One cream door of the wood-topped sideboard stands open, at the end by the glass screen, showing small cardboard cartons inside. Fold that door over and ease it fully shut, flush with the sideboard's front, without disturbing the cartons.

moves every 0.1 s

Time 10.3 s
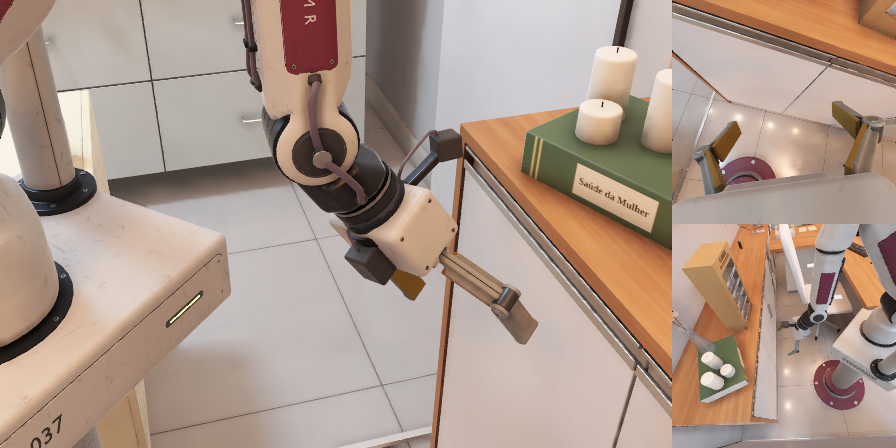C535 R533629400556582513559471424144

hold
hold
hold
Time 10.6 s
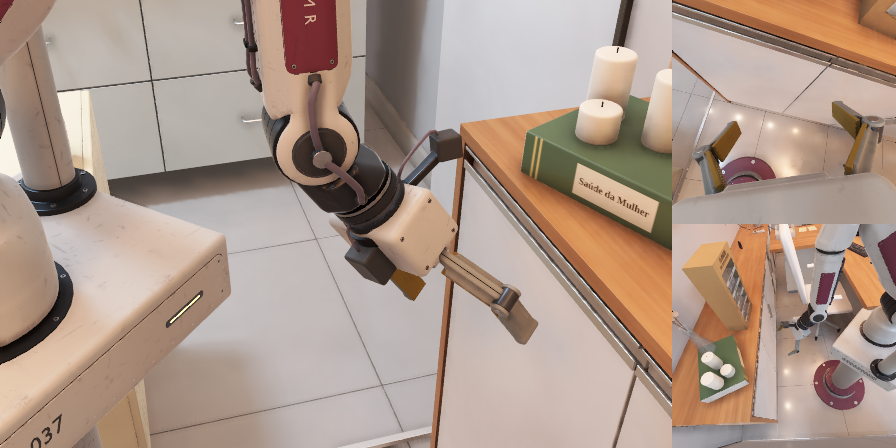C535 R533629400556582513559471424144

done
